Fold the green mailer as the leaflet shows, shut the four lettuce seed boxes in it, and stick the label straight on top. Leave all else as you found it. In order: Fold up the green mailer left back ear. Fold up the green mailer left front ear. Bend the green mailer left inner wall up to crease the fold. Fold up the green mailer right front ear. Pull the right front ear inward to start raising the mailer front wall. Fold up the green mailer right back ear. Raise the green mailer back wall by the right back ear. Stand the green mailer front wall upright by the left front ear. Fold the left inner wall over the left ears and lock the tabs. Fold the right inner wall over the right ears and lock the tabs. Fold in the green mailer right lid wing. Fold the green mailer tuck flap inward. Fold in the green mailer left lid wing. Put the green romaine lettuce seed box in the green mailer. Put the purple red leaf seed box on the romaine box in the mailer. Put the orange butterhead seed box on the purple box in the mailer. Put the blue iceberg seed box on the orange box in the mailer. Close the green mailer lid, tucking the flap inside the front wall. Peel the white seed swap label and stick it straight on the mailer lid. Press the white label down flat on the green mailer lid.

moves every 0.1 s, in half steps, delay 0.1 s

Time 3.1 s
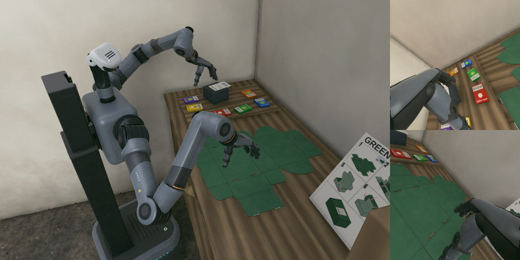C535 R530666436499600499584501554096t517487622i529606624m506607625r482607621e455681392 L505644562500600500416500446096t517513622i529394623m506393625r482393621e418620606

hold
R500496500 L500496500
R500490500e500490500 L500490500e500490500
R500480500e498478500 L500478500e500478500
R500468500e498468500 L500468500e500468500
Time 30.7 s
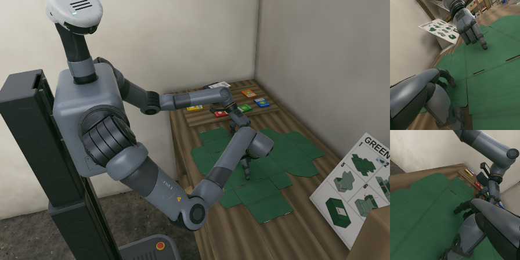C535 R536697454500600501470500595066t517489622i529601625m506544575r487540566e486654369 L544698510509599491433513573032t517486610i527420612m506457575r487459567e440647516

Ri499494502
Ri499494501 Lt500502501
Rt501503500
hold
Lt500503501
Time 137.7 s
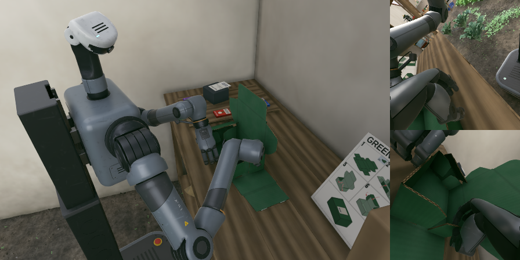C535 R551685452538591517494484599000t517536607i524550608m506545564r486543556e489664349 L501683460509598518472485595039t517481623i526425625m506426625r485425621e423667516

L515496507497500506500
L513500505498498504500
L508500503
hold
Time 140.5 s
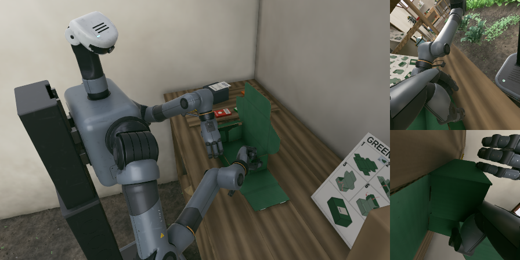C535 R553683453588532536468485593000t518536607i524550608m506545564r486543556e465670344 L505673466506599512471491595048t517485623i526421625m506421625r485421621e427664518

L520416591473478488500m500498500e483498516
L526440610463482487500e473504513
L525466622451490486500e466510505
L520496633440500485500e472514497
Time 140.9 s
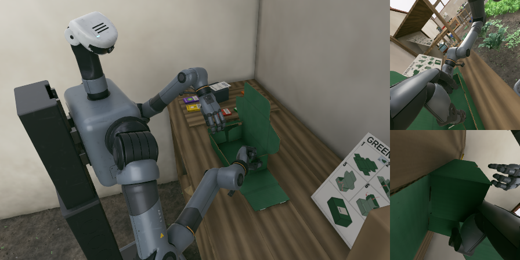C535 R552682453588532536467485593000t518536607i524550608m506545564r486543556e465670344 L510659488516598485460520589052t517487623i527419625m506419625r484419621e421665520

L516522633434508484500
L515546615434512482500
L516560587442510483500
L514564541461506490500
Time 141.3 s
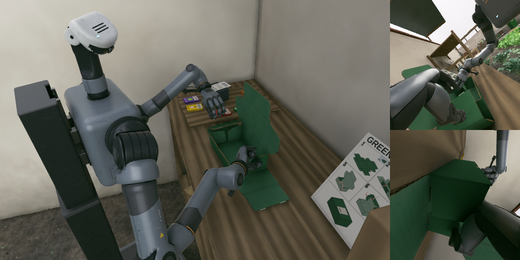C535 R552682453588532536467485593000t518536607i524550608m506545564r486543556e465670344 L513666511525577441471564572052t517487623i527419625m506419625r484419621e422666519

L510558501479502494500
L507536489
hold
hold
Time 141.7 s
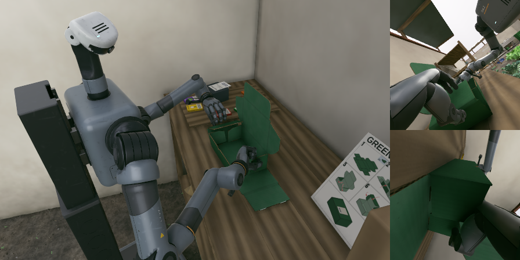C535 R552682453588532536467485593000t518536607i524550608m506545564r486543556e465670344 L514674510526570434474571565052t517487623i527419625m506419625r484419621e423667517

L500500500
L500500500500500500500
hold
R500512498501502490500 L504502500
R502512498501506486500 L510500501500502500500
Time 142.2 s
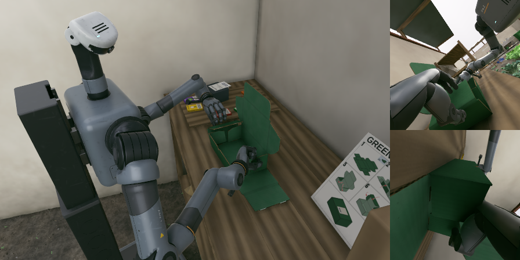C535 R552682453588532536467485593000t518536607i524550608m506545564r486543556e465670344 L514674510526570434474571566052t517487623i527419625m506419625r484419621e423667517

R504512498500510482500 L514500505500504500500
R504512500502508482500 L517500506500504500500
R504514500506504483500t500509496 L519502506500504502500
R504514498508502483500 L518500504500504502500
